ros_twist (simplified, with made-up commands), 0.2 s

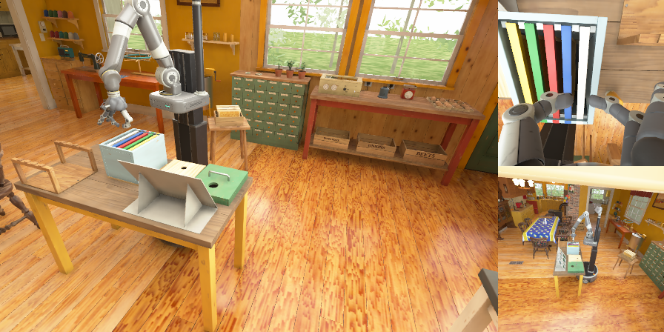R 406 -39 267, -1 1 -100, 20 -98 -1, 25, tips 0 -25 158, 30 124 157, 0 23 160, -30 124 157. Base. Camera 1236 1311 844, -75 -44 -49, -53 85 4

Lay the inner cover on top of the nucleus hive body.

twist: {linear: {x: 0.000, y: 0.000, z: 0.000}, angular: {x: 0.00, y: 0.00, z: 0.00}}
gripper: {position: 0.025}
thumb: {thumb_x: 0.000, thumb_y: 0.000, thumb_z: 0.000}
index: {index_x: 0.000, index_y: 0.000, index_z: 0.000}
middle: {middle_x: 0.000, middle_y: 0.000, middle_z: 0.000}
ring: {ring_x: 0.000, ring_y: 0.000, ring_z: 0.000}
cmd_vel: {linear: {x: -0.022, y: 0.000}, angular: {z: 0.00}}
